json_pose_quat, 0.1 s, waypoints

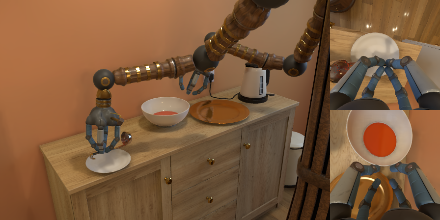R 693 -68 953, 25 35 -90, 68 -72 -9, 46, tips 0 -33 179, 33 0 179, 0 33 179, -33 0 179. L 601 535 883, -4 17 -99, -74 66 14, 11, tips 0 15 176, 16 2 177, -1 -16 176, -15 -3 176. Camera -401 1090 1526, 68 -61 -40, -68 -73 -3
{"right": {"position": [0.693, -0.068, 0.953], "rotation": [0.119, -0.910, -0.352, -0.184], "gripper": 0.046, "thumb": [0.000, -0.033, 0.179], "index": [0.033, 0.000, 0.179], "middle": [0.000, 0.033, 0.179], "ring": [-0.033, 0.000, 0.179]}, "left": {"position": [0.601, 0.535, 0.883], "rotation": [0.018, -0.407, 0.910, 0.083], "gripper": 0.011, "thumb": [0.000, 0.015, 0.176], "index": [0.016, 0.002, 0.177], "middle": [-0.001, -0.016, 0.176], "ring": [-0.015, -0.003, 0.176]}}

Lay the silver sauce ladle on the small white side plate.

{"right": {"position": [0.694, -0.055, 0.944], "rotation": [0.119, -0.909, -0.353, -0.188]}, "left": {"position": [0.600, 0.540, 0.869], "rotation": [0.020, -0.407, 0.910, 0.080], "gripper": 0.000, "thumb": [0.000, 0.011, 0.174], "index": [0.008, 0.000, 0.172], "middle": [0.000, -0.009, 0.172], "ring": [-0.007, 0.000, 0.172]}}
